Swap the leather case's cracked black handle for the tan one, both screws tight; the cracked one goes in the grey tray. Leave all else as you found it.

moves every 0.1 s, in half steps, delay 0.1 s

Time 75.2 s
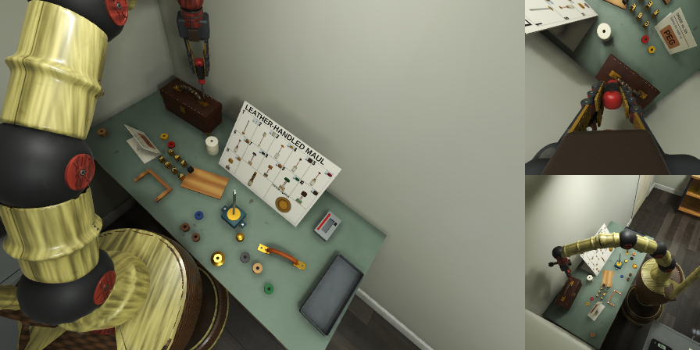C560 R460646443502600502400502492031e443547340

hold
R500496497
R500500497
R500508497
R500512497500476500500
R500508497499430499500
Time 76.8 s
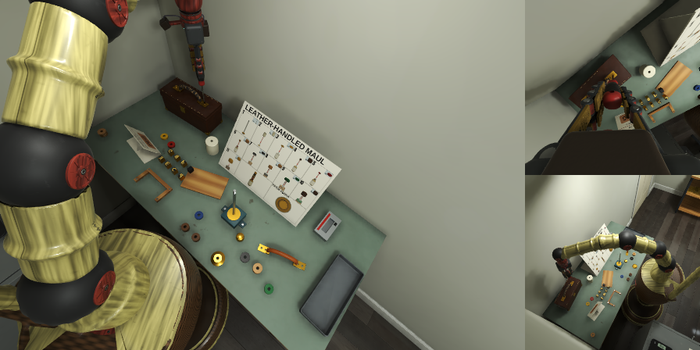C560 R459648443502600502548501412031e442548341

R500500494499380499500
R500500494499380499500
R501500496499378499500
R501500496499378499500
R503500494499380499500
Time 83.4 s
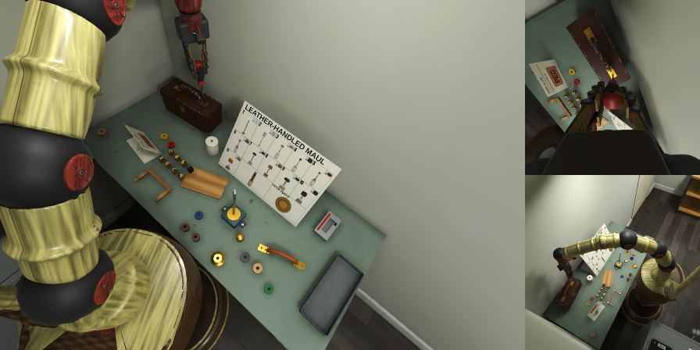C560 R459648442502600503575497566031e443547340

R503498497497380497500
R503498497497380497500
R503498497499380499500
R503496497499388499500
R503490497
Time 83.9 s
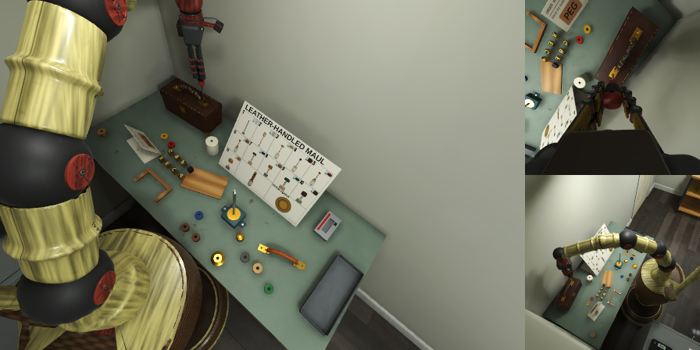C560 R460648442502600502480498598031e443547340

R501482496500494500500
R501478496500554503500
R500484494500594503500
R501492496501614501500
R499496499501618501500
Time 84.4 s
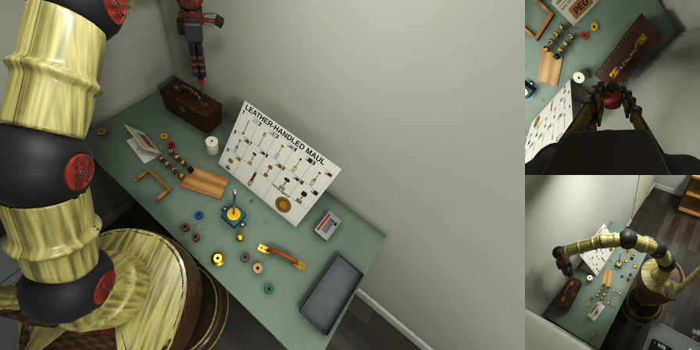C560 R460646442502600501506498600031e443546340

R499494499501618501500
R499496499501618501500
R501496499503618503500
R501496499503618503500
R501494499501618504500
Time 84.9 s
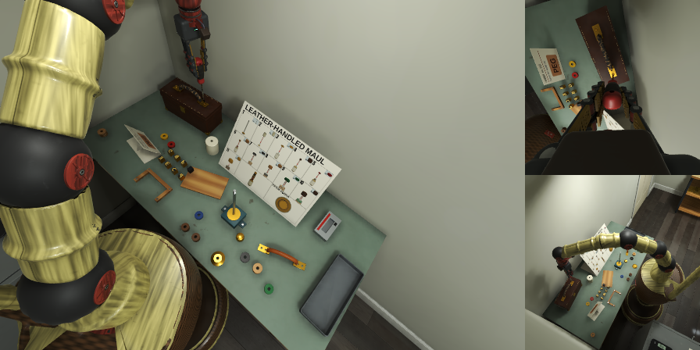C560 R459646442502600502589497546031e443546340

R499496499500618503500
R501496499500618503500
R501496499501618501500
R503494500503618503500
R501496499503618503500
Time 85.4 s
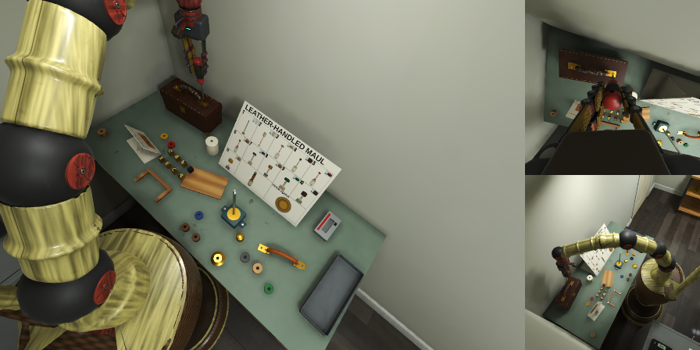C560 R459646443502600501585499447031e443547340

R503496497501618501500
R503496497501620501500
R503496500501620501500
R504496499503618503500
R504496496503618503500
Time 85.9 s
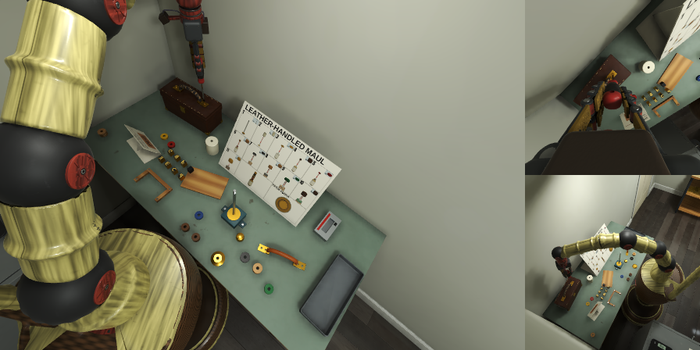C560 R459646443502600502497502400031e443547340

R504496496503618503500
R504496496500618503500
R503496497500618503500
R503496497501618501500
R503496494501612501500
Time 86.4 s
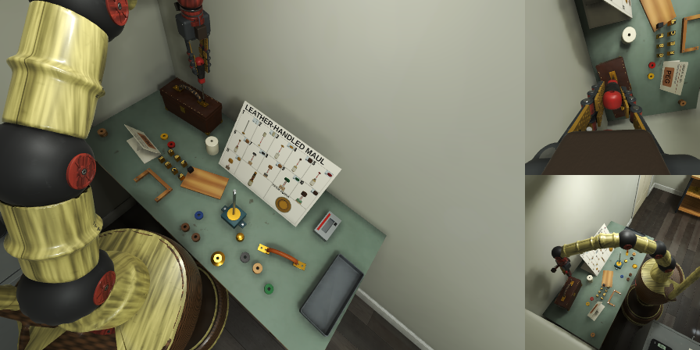C560 R460646443502600501413502451031e443547341

R501496493501572501500
R501496496501530501500
hold
hold
R503496497500500500500
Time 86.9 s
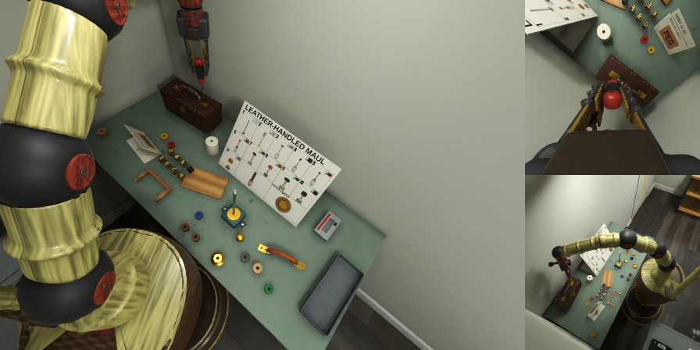C560 R460646443502600502400502492031e443547340

hold
hold
hold
R500504497
R500512497500492500500
R500514497500452500500
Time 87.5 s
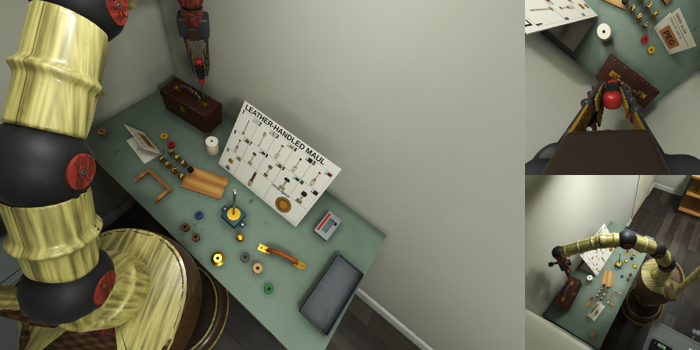C560 R460647443502600502401502490031e443547341

R501506499500408497500
R500502497499382499500
R500500497499376499500
R500500497499374499500
R499500496499374499500
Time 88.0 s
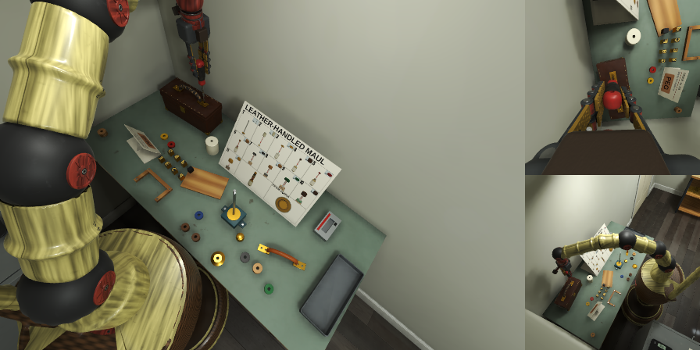C560 R460648443502600502450503413031e443548341

R499500496499374499500
R499500496499376499500
R499500496499376499500
R499500496499374499500
R500500494499374499500
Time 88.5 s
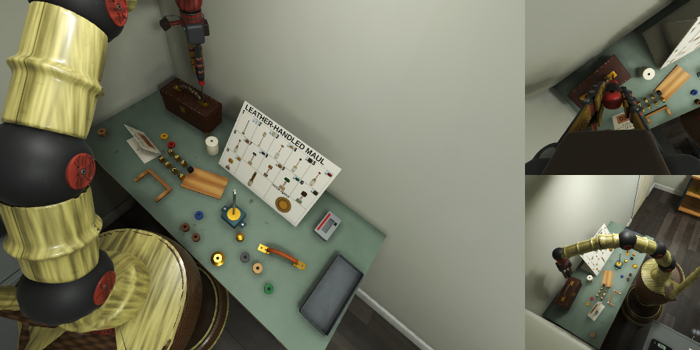C560 R459648443502600502554500416031e442548341

R500500494499374499500
R500500494499376499500
R500500494499376499500
R503500494499376499500
R503500494497374497500
